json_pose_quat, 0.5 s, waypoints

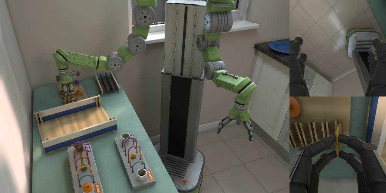R 311 -619 93, 0 0 -100, 70 72 0, 0, tips 18 -8 146, 18 8 146, -18 8 147, -18 -9 146. L 371 377 127, 0 0 -100, 0 -100 0, 126, tips 18 74 147, 18 -74 147, -18 -74 147, -18 74 147. Base. Camera 1428 335 974, -78 -31 -55, -36 93 -1
{"right": {"position": [0.311, -0.619, 0.093], "rotation": [0.001, 0.377, 0.926, 0.002], "gripper": 0.000, "thumb": [0.018, -0.008, 0.146], "index": [0.018, 0.008, 0.146], "middle": [-0.018, 0.008, 0.147], "ring": [-0.018, -0.009, 0.146]}, "left": {"position": [0.371, 0.377, 0.127], "rotation": [0.001, -1.000, 0.000, 0.001], "gripper": 0.126, "thumb": [0.018, 0.074, 0.147], "index": [0.018, -0.074, 0.147], "middle": [-0.018, -0.074, 0.147], "ring": [-0.018, 0.074, 0.147]}, "base": [0.000, 0.000, 0.000]}

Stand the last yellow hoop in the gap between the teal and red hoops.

{"right": {"position": [0.312, -0.618, 0.121], "thumb": [0.018, -0.002, 0.143], "index": [0.018, -0.002, 0.142], "middle": [-0.018, -0.003, 0.142], "ring": [-0.018, 0.001, 0.142]}, "left": {"rotation": [0.000, -1.000, 0.000, 0.000]}}
